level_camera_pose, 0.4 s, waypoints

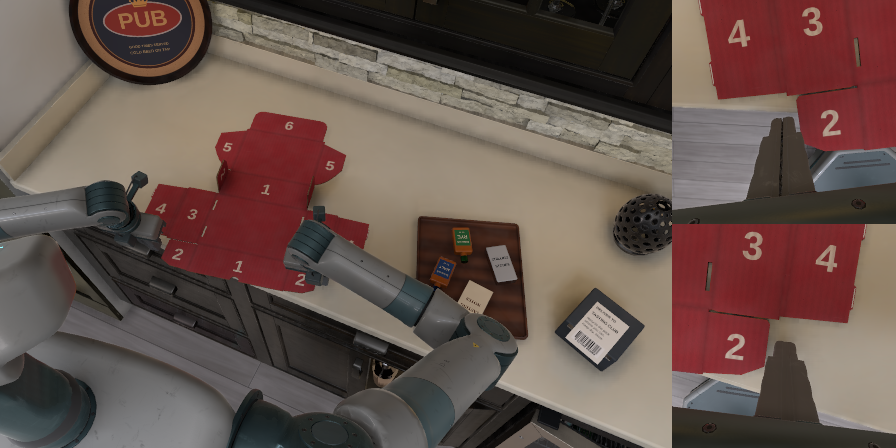R -33 1122 538, 6 98 20, 97 -1 -23, 0. L -429 1123 629, 4 98 20, 97 1 -22, 0. Base. Camera 1151, 0 85 52, 100 1 0
R492780384506598520597499477000 L393781407504598520597501478000 B500500500

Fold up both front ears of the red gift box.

R488785385508598519597497477000 L396785407501598521598504479005
